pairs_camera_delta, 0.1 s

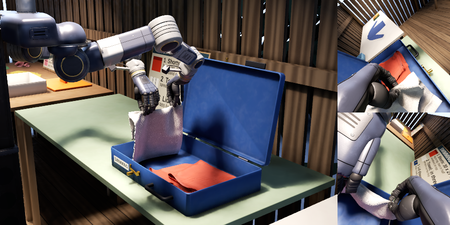R 22 -35 1779, -1 95 30, -47 -27 84, 0, tips 16 42 122, 20 58 125, 3 57 124, -13 53 121, -28 55 110. L -98 -5 1696, -1 95 31, -60 -25 76, 3, tips 16 -43 122, 20 -61 126, 4 -60 125, -12 -54 122, -28 -56 109. Base. Camera 716, -1 -96 -28

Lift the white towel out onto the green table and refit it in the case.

R: position x=-1 y=-18 z=-6 rotation rx=-0.1 ry=+0.0 rz=+0.0 grip=-1 thumb thumb_x=+2 thumb_y=+20 thumb_z=-10 index index_x=+0 index_y=-15 index_z=-6 middle middle_x=+1 middle_y=-6 middle_z=-3 ring ring_x=+0 ring_y=+0 ring_z=+0 little little_x=+0 little_y=+0 little_z=+0 | L: position x=+0 y=-18 z=-5 grip=-3 thumb thumb_x=+2 thumb_y=-19 thumb_z=-9 index index_x=+0 index_y=+18 index_z=-7 middle middle_x=+0 middle_y=+8 middle_z=-4 ring ring_x=-1 ring_y=+0 ring_z=+0 little little_x=+0 little_y=+0 little_z=+0 | base forward=+0 left=+0 turn_left=+0.0
